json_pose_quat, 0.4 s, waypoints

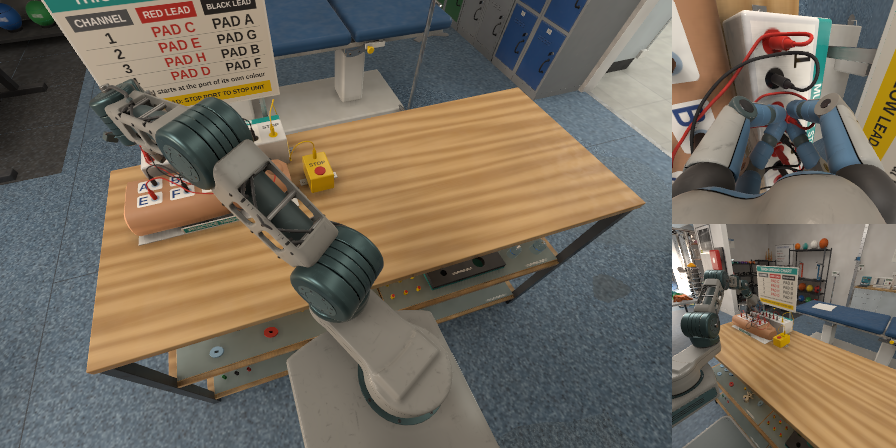R 751 347 951, 53 -1 -85, 59 -71 38, 5, tips 0 -10 154, 17 0 157, 0 15 158, -8 0 154. Base. Head -18 56. Camera 7 141 1527, 53 -17 -83, -31 -95 0
{"arm": {"position": [0.751, 0.347, 0.951], "rotation": [0.108, 0.890, 0.362, 0.256], "gripper": 0.005, "thumb": [0.000, -0.010, 0.154], "index": [0.017, 0.000, 0.157], "middle": [0.000, 0.015, 0.158], "ring": [-0.008, 0.000, 0.154]}, "base": [0.000, 0.000, 0.000], "head": [-0.316, 0.975]}

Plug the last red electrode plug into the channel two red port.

{"arm": {"position": [0.752, 0.347, 0.939], "rotation": [0.108, 0.890, 0.363, 0.254], "gripper": 0.000, "thumb": [0.000, -0.002, 0.150], "index": [-0.005, 0.000, 0.145], "middle": [0.000, -0.007, 0.145], "ring": [0.005, 0.000, 0.146]}, "head": [-0.314, 0.974]}
